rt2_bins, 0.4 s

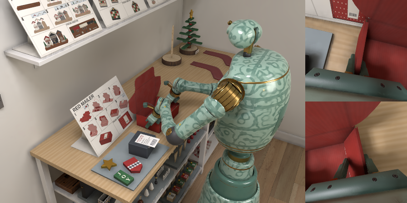R 535 -126 49, 47 -5 -88, -1 -100 6, 47. L 533 99 27, 48 0 -88, -1 -100 -1, 9. Base. Camera -242 1354 1143, 43 -72 -54, -86 -52 1

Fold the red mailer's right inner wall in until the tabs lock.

0 128 120 121 98 128 128 163 128 128 128 128 128 128 237 128 128 128
